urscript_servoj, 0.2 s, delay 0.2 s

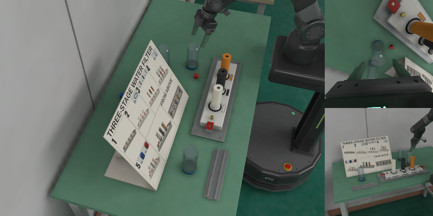R joints -19 30 100 11 34 -30, 516 117 171, 22 19 -96, -65 76 0, 80. Torso joints 509. Base. Camera 304 1333 1248, 19 -58 -79, -96 -29 -1
servoj([-0.3356, 0.5275, 1.7462, 0.1964, 0.5993, -0.5181])
rq_move(70)
set_torso([0.509])
set_base([0.000, 0.000, 0.0000])

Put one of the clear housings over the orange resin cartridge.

servoj([-0.3452, 0.5500, 1.7287, 0.1599, 0.6144, -0.4789])
set_base([0.000, 0.000, -0.0001])
